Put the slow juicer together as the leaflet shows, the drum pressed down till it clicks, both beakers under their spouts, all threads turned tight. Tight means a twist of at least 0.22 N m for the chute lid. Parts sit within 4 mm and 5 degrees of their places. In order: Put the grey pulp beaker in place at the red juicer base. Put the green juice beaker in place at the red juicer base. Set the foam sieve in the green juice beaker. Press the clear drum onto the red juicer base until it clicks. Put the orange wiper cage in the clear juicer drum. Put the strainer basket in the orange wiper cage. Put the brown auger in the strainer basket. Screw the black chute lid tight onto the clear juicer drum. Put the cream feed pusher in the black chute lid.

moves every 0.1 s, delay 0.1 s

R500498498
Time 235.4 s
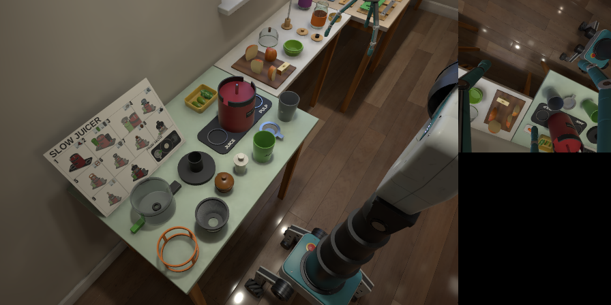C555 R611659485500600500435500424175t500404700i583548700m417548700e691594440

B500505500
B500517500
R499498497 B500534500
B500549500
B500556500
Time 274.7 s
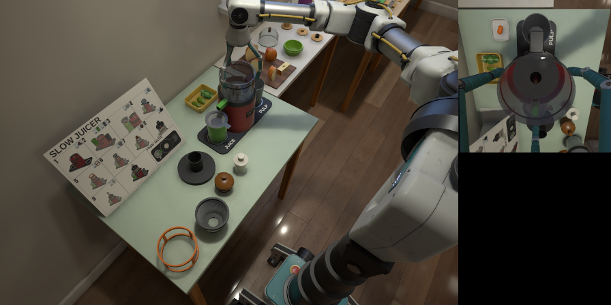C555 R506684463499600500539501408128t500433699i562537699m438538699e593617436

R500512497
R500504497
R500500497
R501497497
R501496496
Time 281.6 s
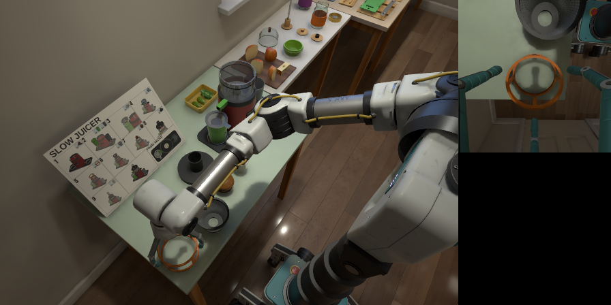C555 R458724320500600500540500408136t500425700i564537700m435537700e530645376

R501513499500499500500t500503500i498499500m502499500
R501508499t500508500i493496500m507496500
Rt500512500i490494500m510495500
R500501499500500500500t500512500i490494500m510495500
Rt500501500i499499500m501500500
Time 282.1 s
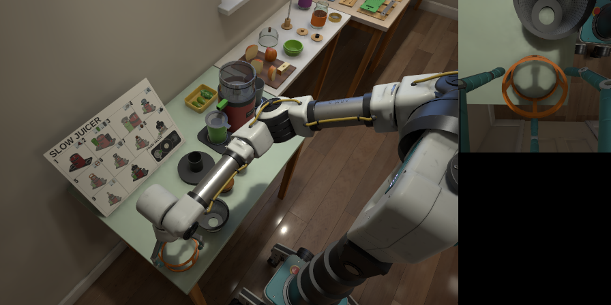C555 R458728320500600500541500409121t500434699i558534699m441534700e531647376

Rt500505501i492495501m508495501
Rt500511501i484491501m515490501
Rt500515500i479489500m520488500
hold
R500493499
R501482500
R501466502
R502451505e494478515
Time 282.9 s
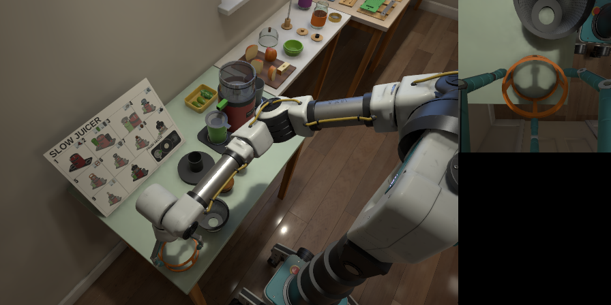C555 R458726320500600500541500409118t500436699i557533700m442533700e531645377

R502439510
R504433516501501500500
R505432523
R507435531
R509440538
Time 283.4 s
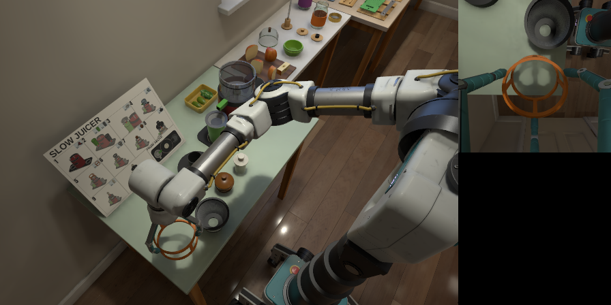C555 R459702326500600500540500408118t500436699i557533700m442533700e530635386

R510445545e510461541
R511451551e515459545
R512456556e519461545
R514463560500501499500e525461546
R515468563e529465544
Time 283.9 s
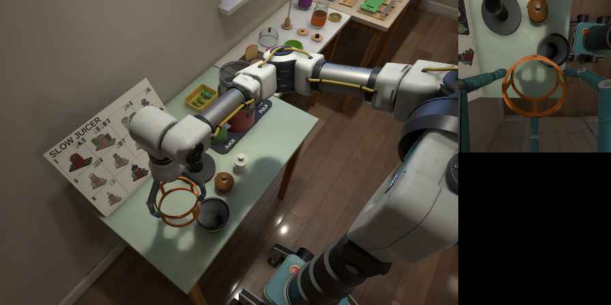C555 R463682345500600500540501408118t500436699i557533700m442533700e536620403

R516473565m521489500e533471542
R518477566
R518479567
R519481567
R520482567
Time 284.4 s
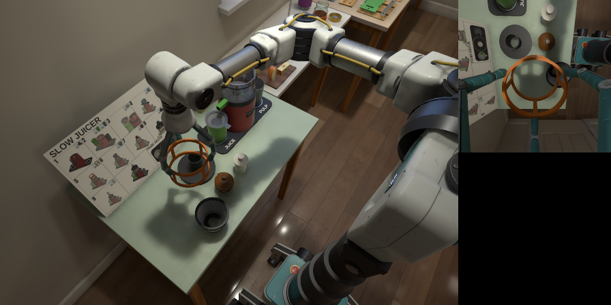C555 R470672372500600500539500408118t500436699i557533700m442534700e550612419

R521482566500501499500
R522482566
R523482566
R524483566501501500500i480490500
R525483566e539489519
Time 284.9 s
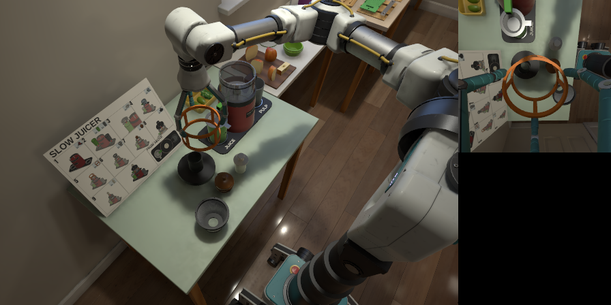C555 R479665399501600500538499408118t500436699i557533700m442534700e565608429

R526483565e538488517
R527483565
R528484564
R528484564
R529484564
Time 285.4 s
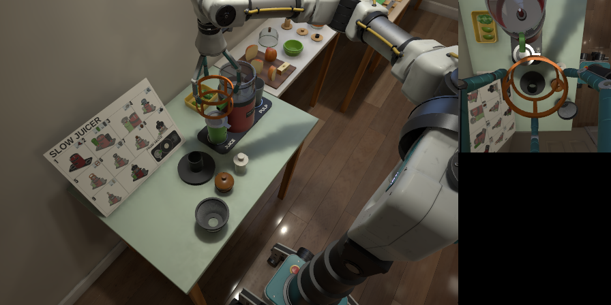C555 R489659426500600500538500407118t500436699i557533700m442534700e580604435

R530485564
R531487563501501500500
R531489561e524491506
R528492555
R523497546
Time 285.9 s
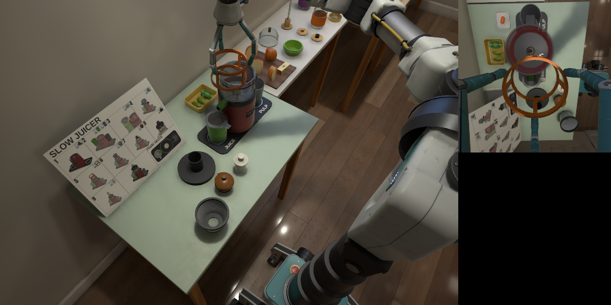C555 R501654452500600500537500407118t500436699i557533700m442534700e590601438

R516505532
R509514518i479491500m520490500
R504517506
R501512500
hold
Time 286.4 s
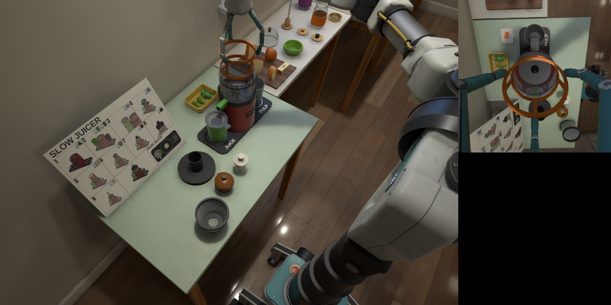C555 R506658463500600500537500407118t500436699i556534700m442534700e593603438

hold
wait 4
R500498497
hold
R500498497499500500500
R500498498
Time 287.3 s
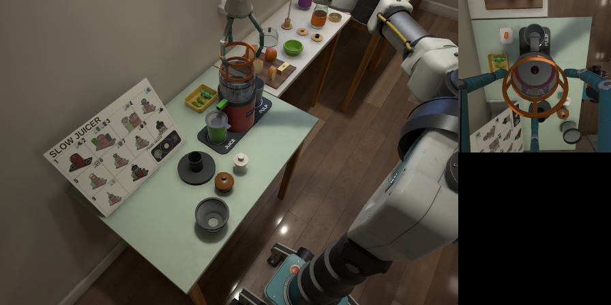C555 R506659462500600501537501407118t500437699i556534700m442534700e593603438

hold
hold
R500501499i480490500m521491500
R501504500
R501508500
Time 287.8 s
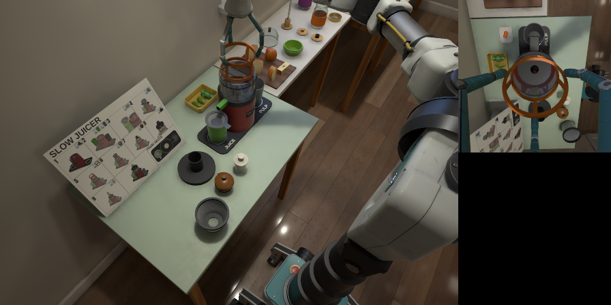C555 R506659462500600500537500407118t500437699i556534700m442534700e593603438

R501509500
R500509499
R500507498
R500504498
hold
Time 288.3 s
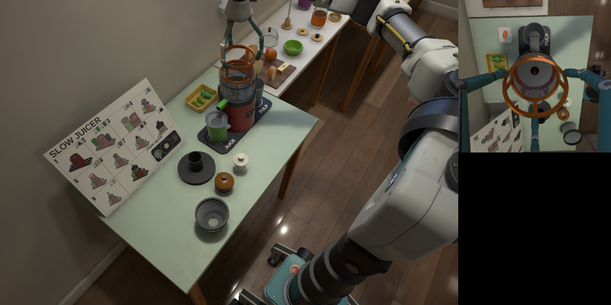C555 R506663463500600500537500407118t500437699i557534700m442535700e594605438

hold
hold
R500508498501500501500
R500518498
R501529498
R501533499
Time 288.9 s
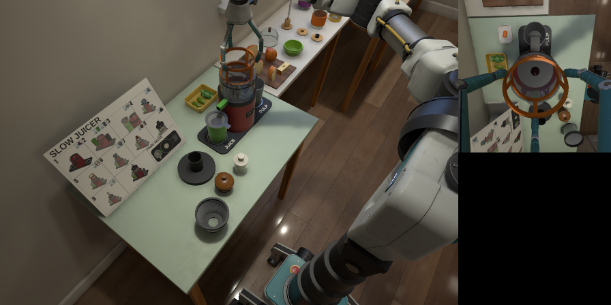C555 R506668463500600500537501407118t500437699i557534700m442535700e595607438

R500530499
R500524498t500509500i485493500m516493500
R500514498t500503500i495498500m505498500
Rt500499500i501500500m499500500
Rt500498500i501500500m499500500
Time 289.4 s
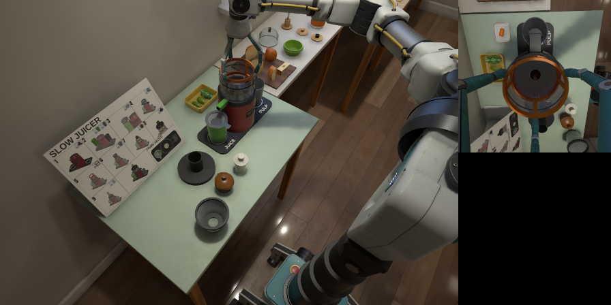C555 R506677463500600500537501407120t500436699i557535699m441535699e595611438

Rt500498500i501501500m499501500
Rt500498500i501501500m498501500
Rt500494500i504502500m496502500
Rt500494500
Ri502500500m499500500
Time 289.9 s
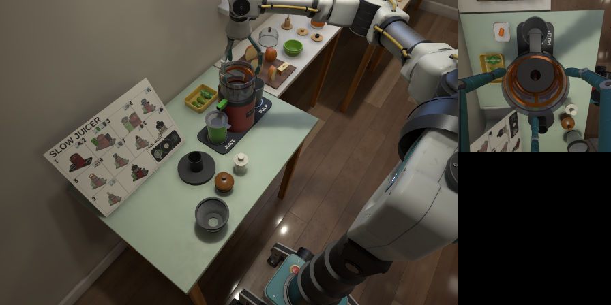C555 R506678463499600500537501407129t500430699i561536699m437537699e595611438

Rm501499500
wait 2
R499488495500503499500t500502500i498498500m502498500
R498478490500506499500t500507501i492495501m508495501e497491500
R496473477500510499500t500503500i498499500m502499500e496487501
R494477463500513499500e499492500
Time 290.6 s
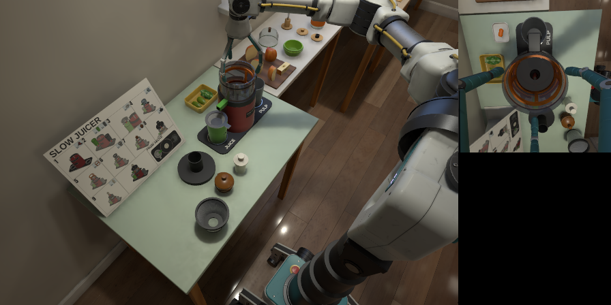C555 R506674462500600500534500406121t500433700i557533700m442533700e594609438

R492487447500515500500m498501500e498498500
R489496437500516500500t500499500m499500500
R488505430499516500500
R488512428499516500500
R488517428499516500500
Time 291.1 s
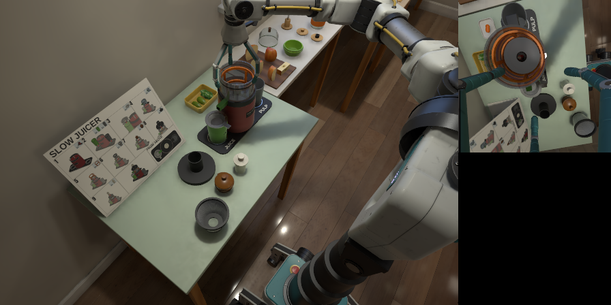C555 R502671440500600501514501401125t500431699i559535699m440534700e592610437

R488520429500516500500
R488521430500516500500
R488523430500516500500
R488524431499516500500e477517491
R488526431499516500500
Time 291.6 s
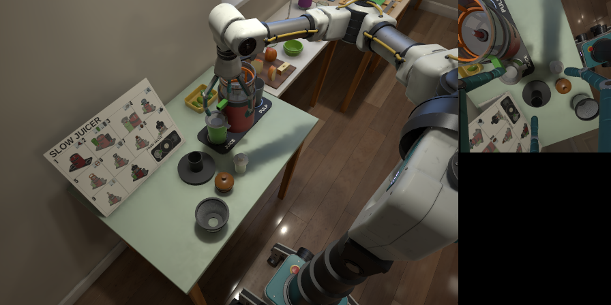C555 R497680413500600501491501400125t500431699i559535699m440534700e584617434

R488526432499516500500
R488527431500516500500
R488528432500516500500
R488528432500516500500
R489529432500516500500
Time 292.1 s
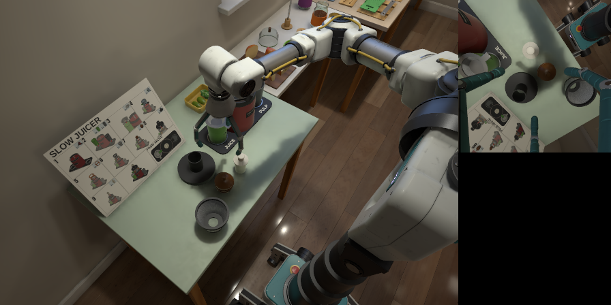C555 R492692383501600500468501405125t500431699i559535699m440534700e571626427

R489530433500516500500
R489531434500516501500
R489533435500516501500
R489534437500516501500
R490535442500516500500
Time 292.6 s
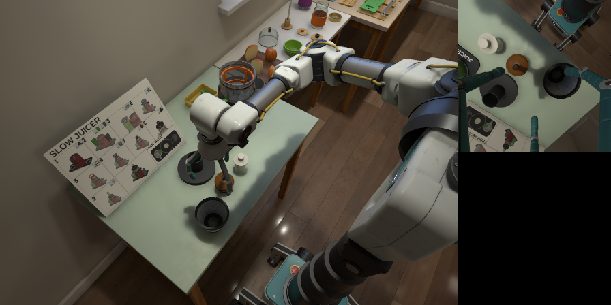C555 R488704360501600500449501414125t500431699i559535699m440534700e557638415

R492533454500514500500
R495529467500512500500
R497519481
R499510490500504501500
hold
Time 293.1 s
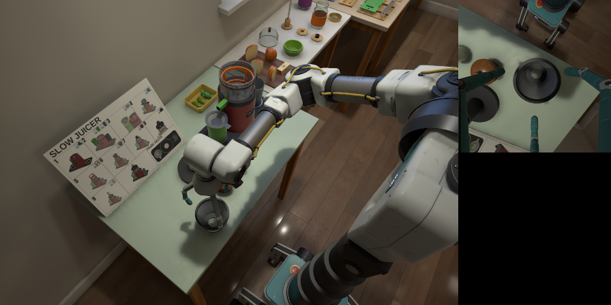C555 R485715345501600500435501424125t500431699i559535699m440534700e552646405

hold
hold
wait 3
R500500500
hold
hold
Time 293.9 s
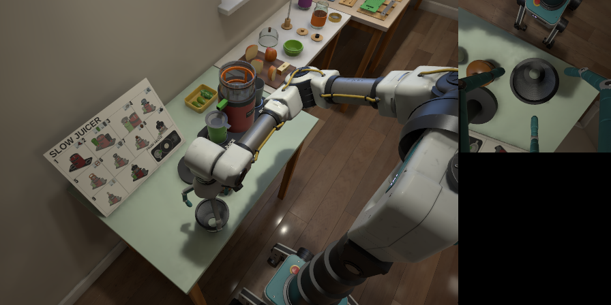C555 R485716345500600500435500424125t500431699i559535699m440534700e553647405

hold
hold
R501506498
R501513498
R501520498
R501521498
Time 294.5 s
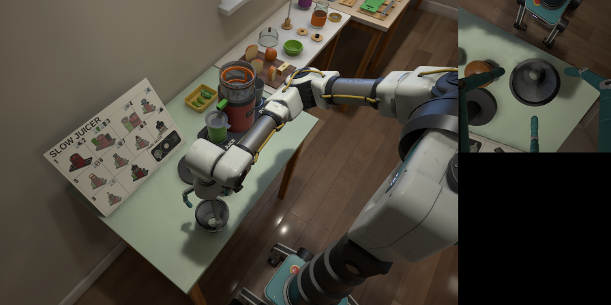C555 R485719345501600500435501424125t500431699i559535699m440534700e553648405

R500518498
R500513499
R500507499
hold
hold
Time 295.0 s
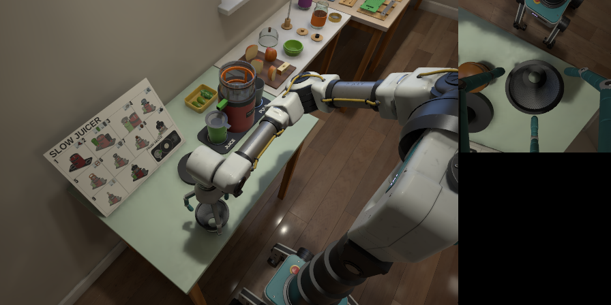C555 R485725345500600500435500424125t500431699i559535699m440534700e554650404

Rt500503500i498498500m502499500
R500500499t500509500i493495500m507496500
Rt500512500i490494500m510494500
Rt500512500i489494500m510494500
Rt500501500i498499500m501500500
Rt500506500i492495500m508495500
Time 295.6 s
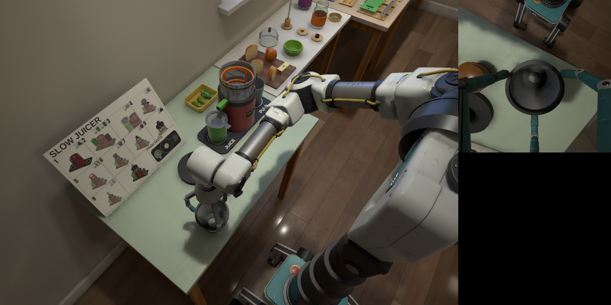C555 R485725345500600500435500424106t500442699i551530699m448530700e554650404

Rt500511500i485491500m515491500
Rt500515499i481489499m520489499
Rm519489499
hold
Rt500513500
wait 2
R501488501499500500500
R502475506e501487512
R503458517
R506448529
R508444540
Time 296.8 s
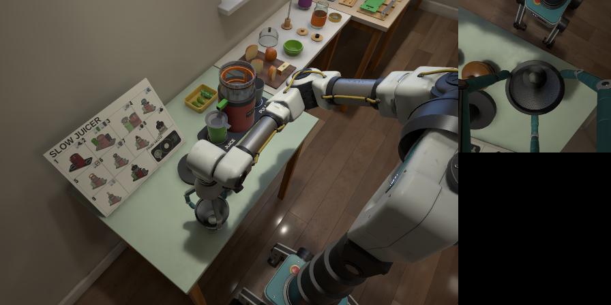C555 R486715349500600499435500424106t500442699i551530699m448530700e555645409

R509444548
R510447553
R510449556
R511452557
R512453559
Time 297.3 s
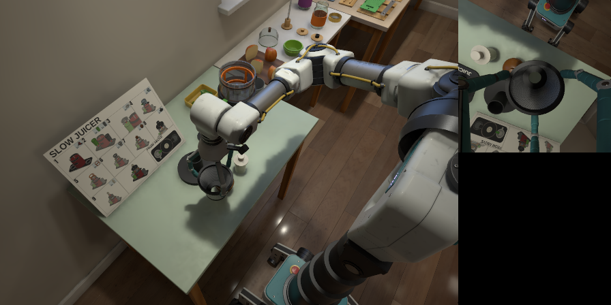C555 R489696368500600499435499424106t500442699i551530699m448530700e565633422

R512455560
R512456561
R512457562e530461523
R511457562e532455523
R511458563e532457520
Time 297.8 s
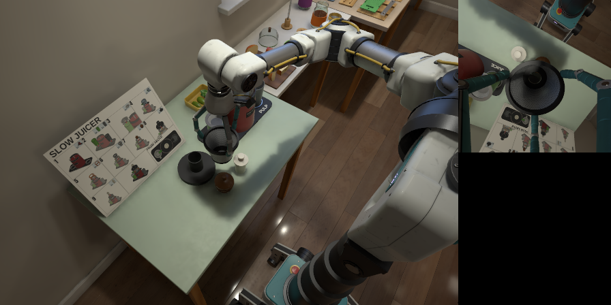C555 R494677395500600499435499424106t500442699i551530699m448530700e577619432

R512458563
R512459563
R512459563
R512459563e523470508
R512459563i481490499m518488499e521466507
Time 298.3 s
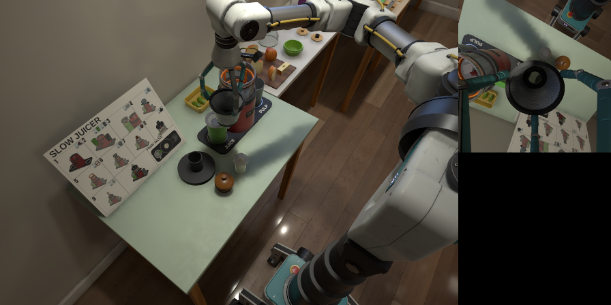C555 R498663419500600499435499424106t500442699i551530699m448530700e587607437

R512458563e518468505
R512459562e513473503
R512460562501500500500
R512465561e507472500
R511479555
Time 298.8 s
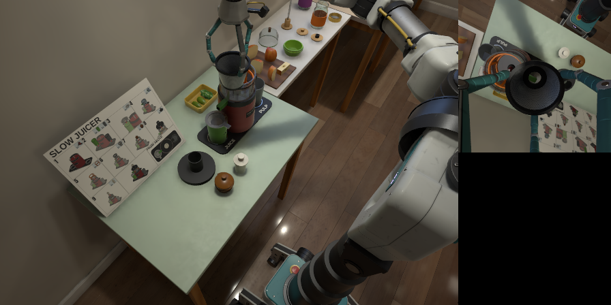C555 R504646447500600499435499424106t500442699i551530699m447530700e592596438

R509496547
R507522535
R504543524
R503558513
R501562505m519489499e505525501
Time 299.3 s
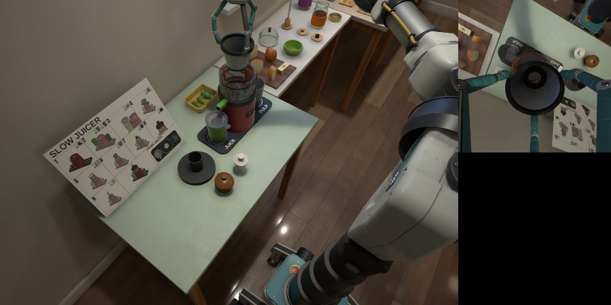C555 R506652461500600499435499424106t500442699i551530699m447530700e593597438

R501555500
R501544498
R500526498
R500513498
hold
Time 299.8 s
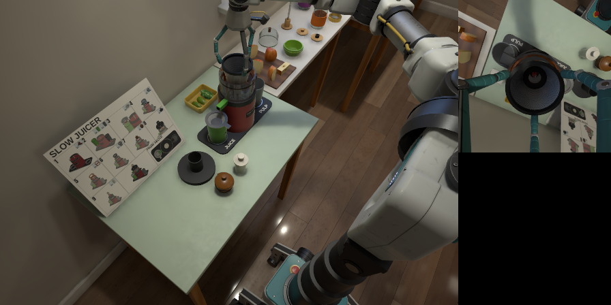C555 R506671462501600499435500424106t500442699i551530699m448530700e595604438

hold
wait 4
R500497497
Ri482489499m520490499
hold
hold
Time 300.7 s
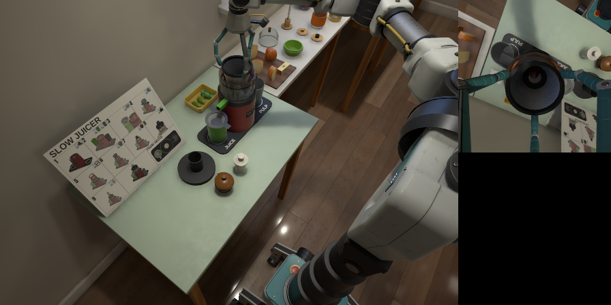C555 R506672462500600500435500424106t500442699i551529699m448531700e595604438

hold
R501505499
R501511500
R501516500
R501515500t500510500i486493500m514491500
R501510499t500503500i495498500m505497500
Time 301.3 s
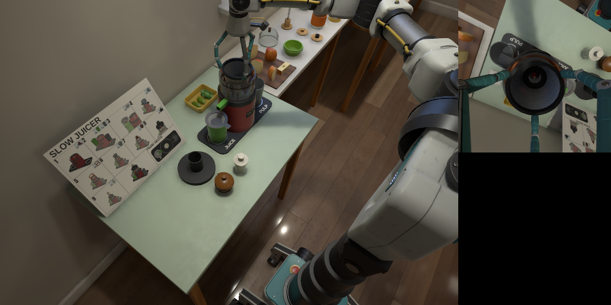C555 R506676463500600499435500424106t500442699i551530699m448531700e595606438

Rt500499500i501500500m500501500
Rt500499500i501500500m499501500
R500499498t500498500i501501500m499501500
Rt500498500i502501500m498501500
Rt500494500i504503500m495502500
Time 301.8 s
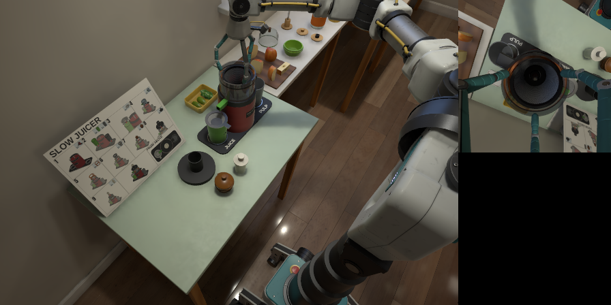C555 R507678463500600500435500424111t500439699i553531700m446532700e595606438

Ri504502500m497501500
Ri502501500
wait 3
R500488496501500501500t500507500i495497500m504497500
R501477493t500512500i490494500m509494500
R502470484t500513500i490494500m510494500
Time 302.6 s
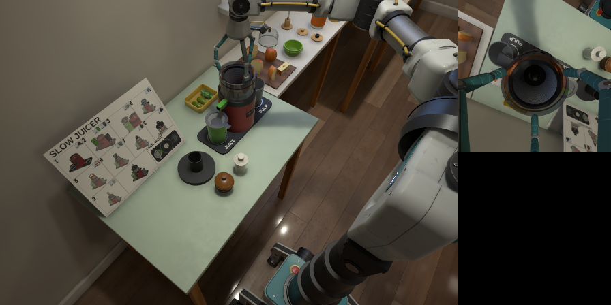C555 R506675462500600500435500424107t500441699i552530700m447530700e596606438

R503471473t500513500i490494500m510494500
R503482458t500512500i490494500m510494500
R503496446t500512500i490494500m510494500
R503510438t500512500i490494500m510494500e508506500
R502520434t500512500i490494500m511494500e506507500
